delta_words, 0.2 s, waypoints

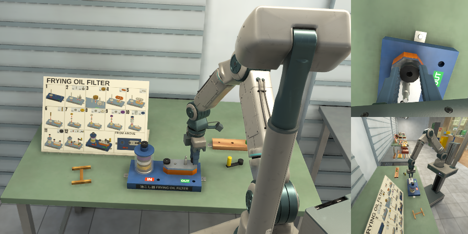R 114 969 1218, 0 100 -1, 24 -1 -97, 27. Base. Camera 1060, 2 54 84, 100 -4 0

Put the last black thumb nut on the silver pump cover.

R down 5 close 8 B500500500
